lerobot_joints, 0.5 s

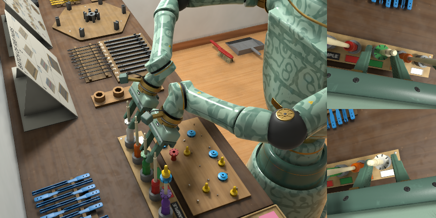R joints 97 25 -107 88 -142 72 55, 626 -118 882, 50 0 -87, 0 -100 0, 39. L joints 90 13 -96 79 77 -83 -81, 624 32 882, 50 0 -87, 1 -100 0, 39. Torso joints 291. Base. Camera 864 734 1706, -29 -69 -66, -92 38 0
{"right_j1.pos": 97.1, "right_j2.pos": 25.2, "right_j3.pos": -106.8, "right_j4.pos": 87.7, "right_j5.pos": -141.8, "right_j6.pos": 71.9, "right_j7.pos": 55.3, "right_grip.pos": 35, "left_j1.pos": 89.9, "left_j2.pos": 12.5, "left_j3.pos": -96.3, "left_j4.pos": 78.7, "left_j5.pos": 77.2, "left_j6.pos": -83.3, "left_j7.pos": -80.7, "left_grip.pos": 35, "t1.pos": 291.2, "forward.pos": 0.0, "left.pos": 0.0, "turn_left.pos": 0.0}

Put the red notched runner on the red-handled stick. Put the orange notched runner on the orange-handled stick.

{"right_j1.pos": 97.8, "right_j2.pos": 26.6, "right_j3.pos": -107.3, "right_j4.pos": 92.2, "right_j5.pos": -143.6, "right_j6.pos": 73.7, "right_j7.pos": 57.7, "right_grip.pos": 35, "left_j1.pos": 90.2, "left_j2.pos": 13.9, "left_j3.pos": -96.8, "left_j4.pos": 83.2, "left_j5.pos": 77.2, "left_j6.pos": -85.3, "left_j7.pos": -77.0, "left_grip.pos": 35, "t1.pos": 291.2, "forward.pos": 0.0, "left.pos": 0.2, "turn_left.pos": 0.0}
